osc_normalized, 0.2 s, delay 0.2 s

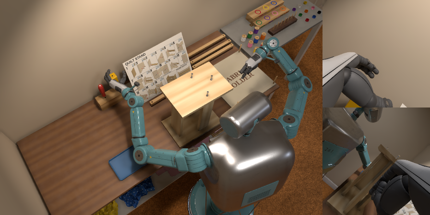R 450 -202 1093, -15 47 -87, -26 83 49, 0, tips 21 44 80, 17 48 125, 6 44 75. L 727 443 1092, 96 -26 -12, -28 -94 -18, 64, tips 15 -8 124, 21 -87 125, 4 -87 125. Base. Camera -310 525 2397, 48 -16 -86, -34 -94 -2

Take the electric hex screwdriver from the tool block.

[0.000, 0.000, 0.000, 0.000, 0.000, 0.000, 1.00, 0.000, 0.000, 0.000, 0.000, 0.000, 0.000, 0.000, 0.000, 0.000, 0.092, 0.030, -0.011, -0.084, -0.039, 0.103, -0.34, 0.000, 0.000, 0.000, 0.000, 0.000, 0.000, 0.000, 0.000, 0.000, 0.000, 0.000, 0.000]
